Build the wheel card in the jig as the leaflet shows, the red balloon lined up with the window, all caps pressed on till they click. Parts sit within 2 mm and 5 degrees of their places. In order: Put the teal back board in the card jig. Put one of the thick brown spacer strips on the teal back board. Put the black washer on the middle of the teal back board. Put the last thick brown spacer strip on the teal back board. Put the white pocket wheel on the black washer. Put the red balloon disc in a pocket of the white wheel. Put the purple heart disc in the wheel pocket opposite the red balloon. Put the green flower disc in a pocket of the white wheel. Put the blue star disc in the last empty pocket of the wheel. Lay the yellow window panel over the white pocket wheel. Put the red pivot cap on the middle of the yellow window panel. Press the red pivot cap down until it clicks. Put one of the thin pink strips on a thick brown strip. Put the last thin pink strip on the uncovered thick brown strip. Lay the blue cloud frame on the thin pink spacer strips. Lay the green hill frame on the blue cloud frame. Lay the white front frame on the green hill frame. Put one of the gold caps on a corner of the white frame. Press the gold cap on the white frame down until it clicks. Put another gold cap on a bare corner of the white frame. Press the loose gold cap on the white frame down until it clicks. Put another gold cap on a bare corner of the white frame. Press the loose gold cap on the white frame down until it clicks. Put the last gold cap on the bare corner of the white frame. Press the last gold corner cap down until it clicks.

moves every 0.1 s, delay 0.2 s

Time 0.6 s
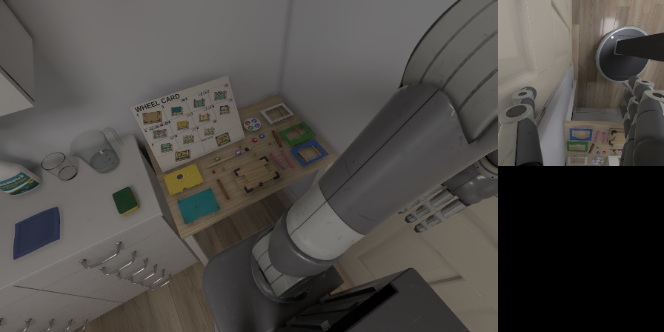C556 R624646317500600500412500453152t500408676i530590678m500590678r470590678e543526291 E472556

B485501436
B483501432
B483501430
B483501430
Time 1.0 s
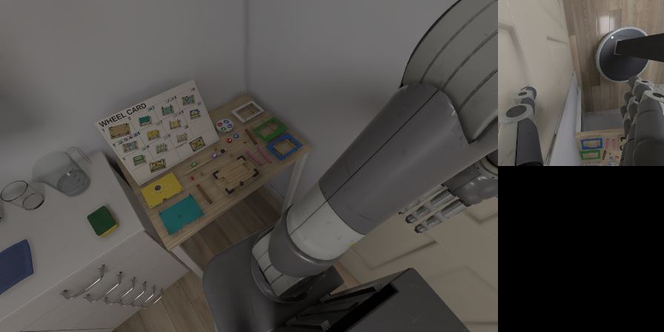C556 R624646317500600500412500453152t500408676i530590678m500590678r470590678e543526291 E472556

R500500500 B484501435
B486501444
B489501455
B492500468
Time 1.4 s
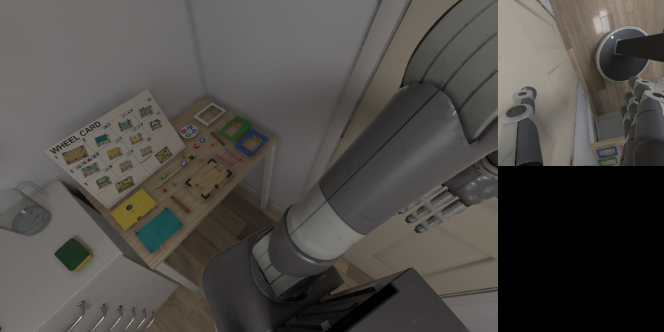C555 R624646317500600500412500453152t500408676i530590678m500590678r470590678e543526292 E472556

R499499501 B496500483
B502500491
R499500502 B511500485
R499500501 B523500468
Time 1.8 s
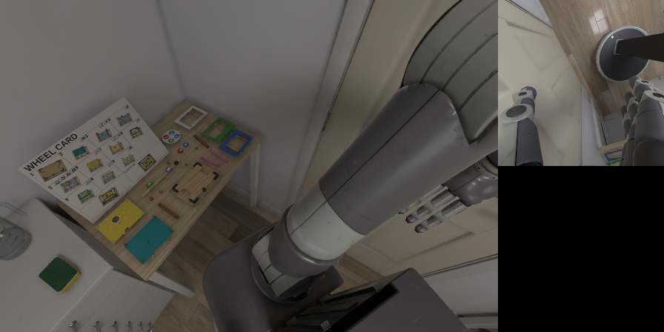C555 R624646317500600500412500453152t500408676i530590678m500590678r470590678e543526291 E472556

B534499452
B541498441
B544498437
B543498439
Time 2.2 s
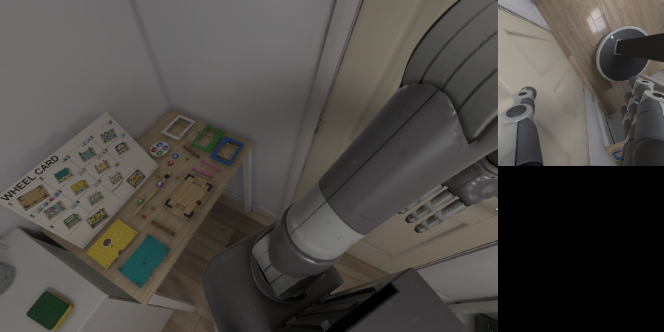C555 R624646317500600500412500453152t500408676i530590678m500590678r470590678e544526289 E472556

B538498445
B529499457
B518499474
hold
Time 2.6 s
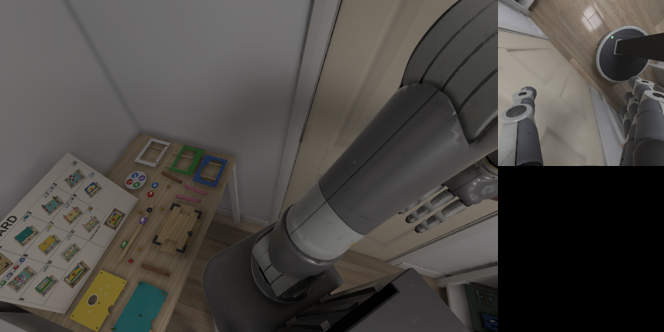C556 R624646317500600500412500453152t500408676i530590678m500590678r470590678e544526290 E472556

R500500499
hold
R500500501
hold
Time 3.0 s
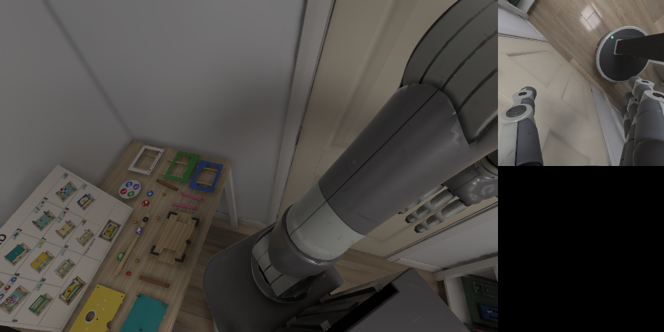C555 R624646317500600500412500453152t500408676i530590678m500590678r470590678e543526291 E472556

hold
hold
E504501
E522503
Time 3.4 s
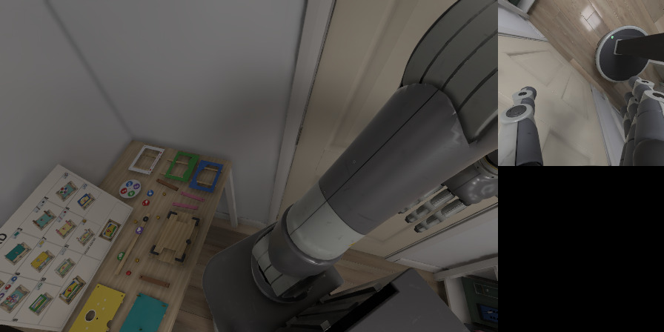C555 R624646317500600500412500453152t500408676i530590678m500590678r470590678e543526291 E472556

E552507
E586511
E613515
E626517
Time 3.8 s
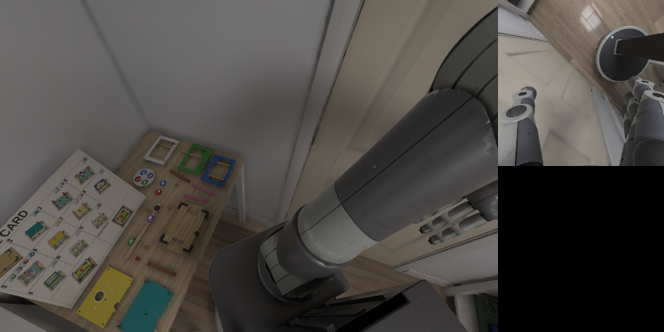C557 R641646283500600500403500476152t500408676i530590678m500590678r470590678e557525277 E486557

E623516
E604514
E572510
hold
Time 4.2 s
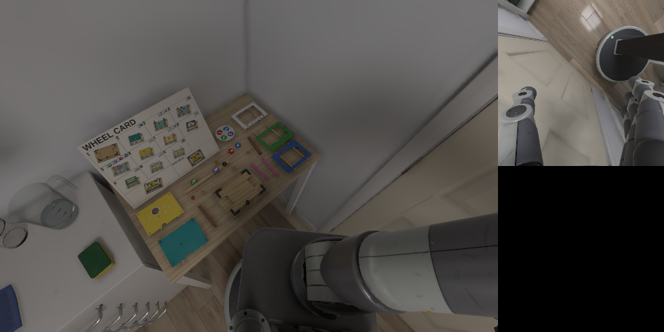C561 R648644212500600500403500522152t500408676i530590678m500590678r470590678e570524245 E513561

hold
hold
hold
hold
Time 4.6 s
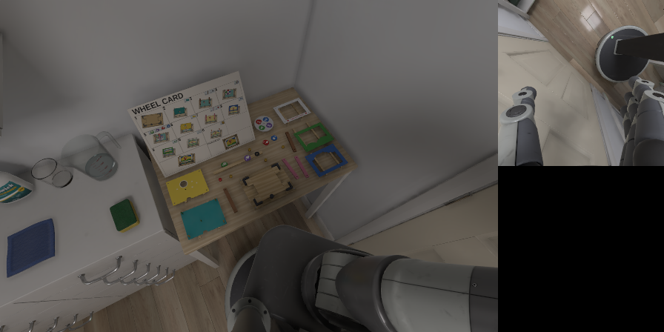C562 R644644192500600500406500535152t500408676i530590678m500590678r470590678e571524235 E520562

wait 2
Ri500502499r500502499
Ri500511495r500511495
Ri500517491r500517491
Ri500523487r500523487
Ri500521487r500521487
Ri500519487r500519487
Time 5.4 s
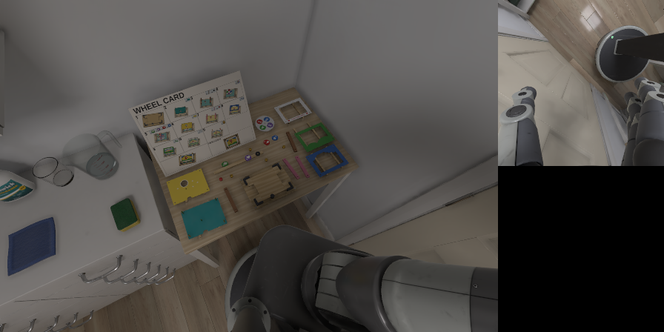C562 R644644192500600500406500535152t500408676i530605671m500590678r470605671e571524235 E520562

Ri500512491r500512491
hold
hold
R499500512500496500500t500509500m500492500
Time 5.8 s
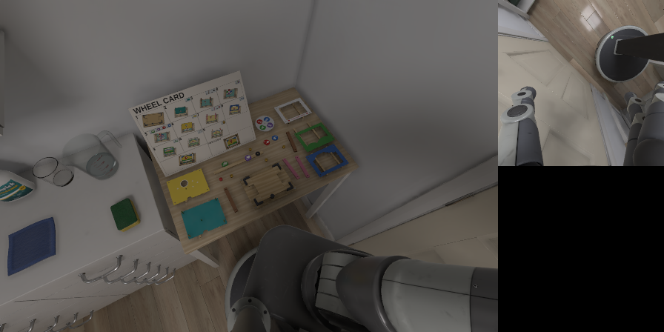C562 R644644192500600500406500535152t500407676i530624658m500590678r470624658e571524235 E520562

R499500525500491500500t500512500m500488500
R497499537500485500500t500511500m500489500
R495500546501481500500t500509499m500490499
R493500554501478500500t500508499m500489499
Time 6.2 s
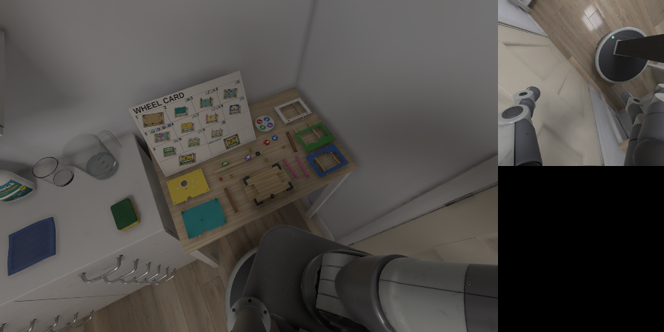C562 R643644204500600500402500518136t500419676i530624658m500578679r470624658e568522238 E520562

R490500559501475501500t500507500m500489500
R487500561501473501500t500507500m500488500
R484500559501472500500t500507500m500488500
R481500558502471500500t500507500m500488500
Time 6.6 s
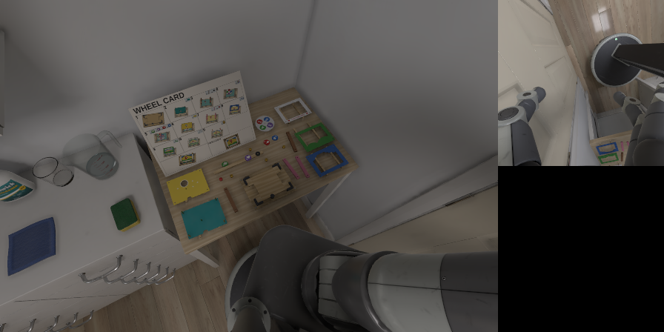C562 R639644230499600501402500479114t500427676i530624658m500565678r470624658e560520244 E520562

R479500558502469500500t500508500m500488500
R478500557502468500500t500508499m500488500
R476500556502468500500t500509500m500488496
R473500555502466500500t500509500m500488491
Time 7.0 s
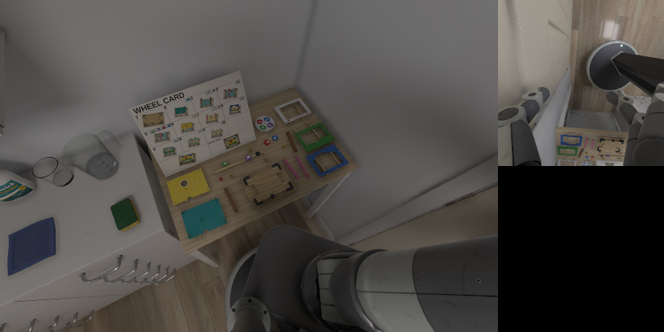C562 R629644256499600502424501435092t500435676i530624658m500550678r470624658e550518248 E520562

R471500555502465500500t500510500m500487485
R470500554502464500500t500510500m500488486
R469500553503463500500t500510500m500490491
R468499551503463500500t500510495m500490496
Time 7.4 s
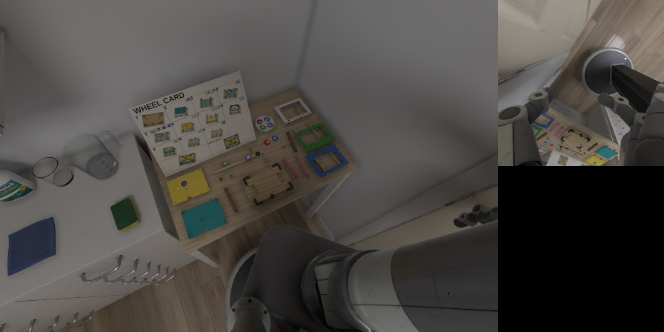C562 R616644281499600503469502405065t500445676i530624658m500534663r470624658e543518249 E520562

R466500550503463499500t500512490m500491499
R463500549503462499500t500512485m500487499
R460500547503462499500t500512485m500494499
R457500544503462499500t500511490m500494500
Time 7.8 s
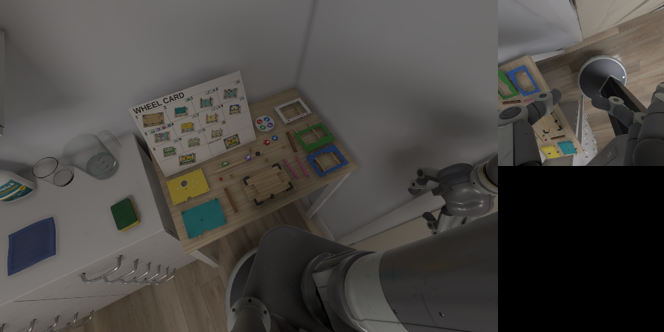C562 R601644303498600505528505404038t500460665i530624658m500522660r470624658e539518250 E520562

R455500541503462499500t500508495m500496500e493500503
R452502537503463499500t500506499m500497500e494500503
R449504534503463499500t500505501e497501501
R447506530503463499500t500505501e499501501
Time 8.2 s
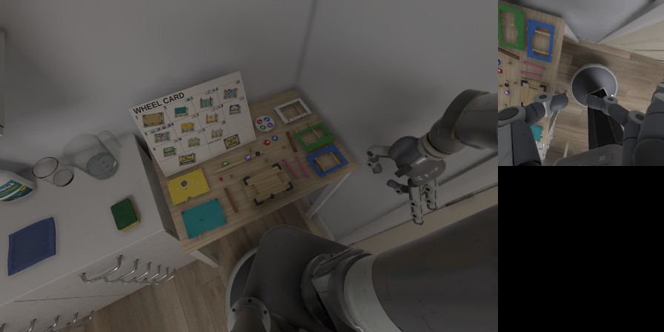C562 R583645319498600506572506430025t500469657i530624658m500518660r470624658e536518250 E520562

R445507527503464499500t500507500
R444509523503464499500t500506500
R443511519503464498500t500506500
R442513515503465498500t500505500
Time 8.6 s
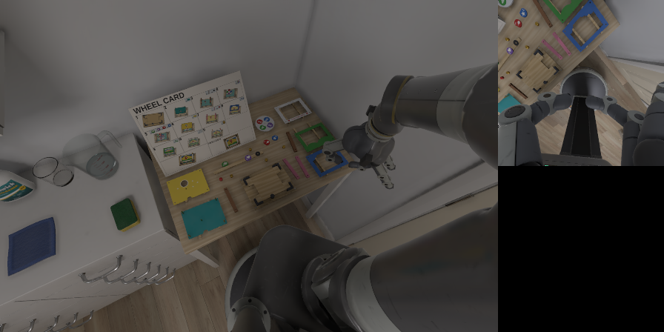C562 R555649332497600508599504488018t500476658i530624658m500518660r470624658e536518251 E520562

R441515511502466499500t500501499m500498499
R441517507502467499500t500503498i500498502m500493497r500498502
R442518503503467498500t500501499i500501499m500498499r500501499
R442519499503468498500t500503499i500499501m500496498r500499501
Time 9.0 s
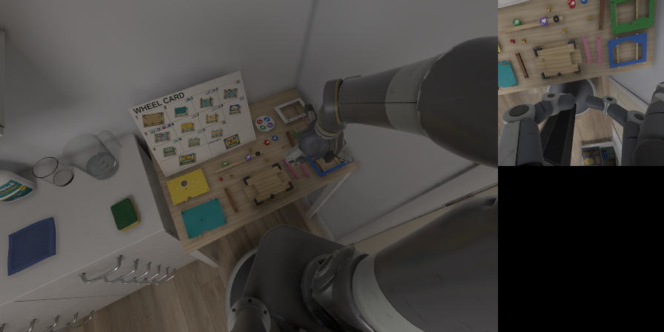C562 R529656336497600509592499540011t500479657i530623658m500514659r470623658e540518257 E520562

R442520496503469499500t500501501i500502498m500504502r500502498
R446520493502471499500
R449520490502473498500e506510537
R452521488502474498500
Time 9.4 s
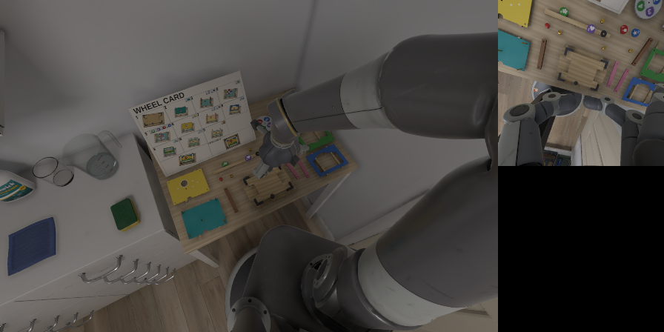C562 R504664333497599510563494577012t500480658i530623659m500516660r470623659e544521270 E520562

R453522486502474499500
R454523483502475499500
R456524480502476498500
R458524479502476498500
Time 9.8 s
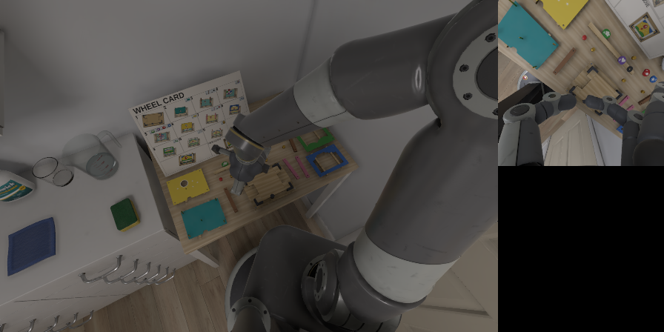C562 R483674326496599512528490596013t500480658i530623659m500517660r470623659e540526287 E520562

R459525477502476498500
R460527474502477498500
R461530472502478498500e458521519
R464531472502478498500
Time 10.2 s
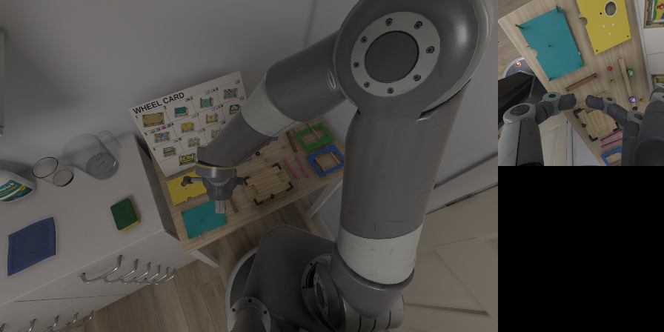C562 R465687316495599512491487599013t500480658i530623659m500517660r470623659e524534298 E520562

R470529476502481499500
R477526480502486499500
R485522486501491499500
R492519491500494500500
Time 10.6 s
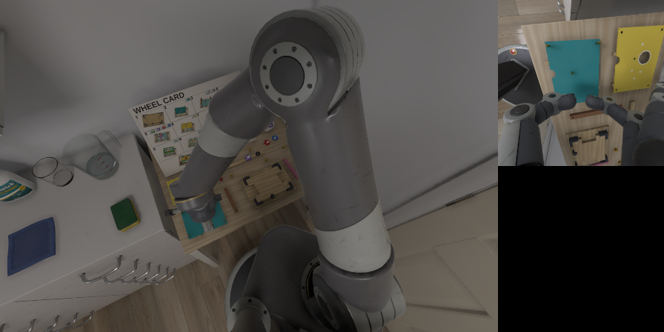C562 R452699306495599513465486593013t500480658i530623659m500517660r470623659e505544303 E520562

R497511496
hold
hold
hold
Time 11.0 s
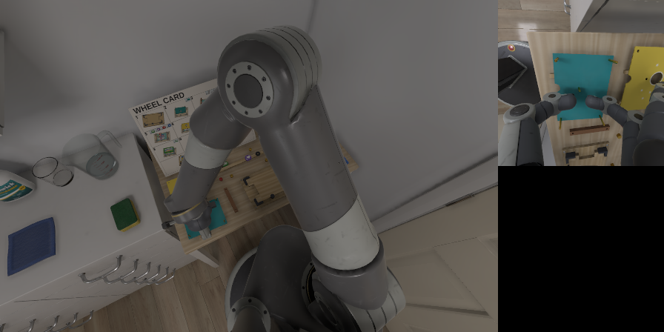C562 R451703304494599513462486591013t500480658i530623659m500517660r470623659e500548304 E520562

R498504500501500500500
R496508499
R497509499
R499509499
